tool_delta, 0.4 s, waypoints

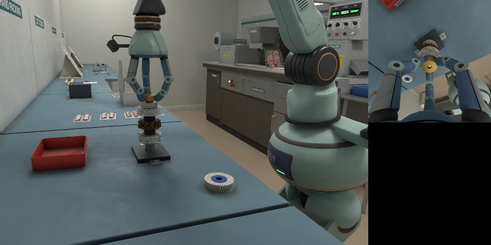R -83 110 672, 0 100 0, 69 0 72, 25, tips 0 -20 146, 17 11 146, -18 10 146. Base. Camera 264, 0 26 97, 100 -2 0

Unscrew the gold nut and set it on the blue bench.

R500500499500500407485t500515493i482487489m519490489
